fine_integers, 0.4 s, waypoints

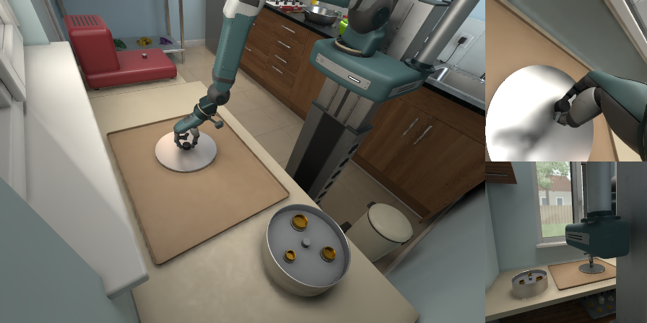R 580 -169 33, 0 0 -100, 94 -34 0, 16, tips 15 25 124, 15 68 126, 7 44 74. Base. Camera 815 434 626, -46 -53 -71, -83 54 14
57950,-16894,3280,25669,18105,5,1597,1548,2481,12405,1542,6794,12574,651,4363,7372,0,0,0

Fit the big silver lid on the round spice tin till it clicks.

57692,-15681,5535,25651,18169,69,0,1650,4575,11806,1827,4493,11812,651,4365,7125,40,1,7
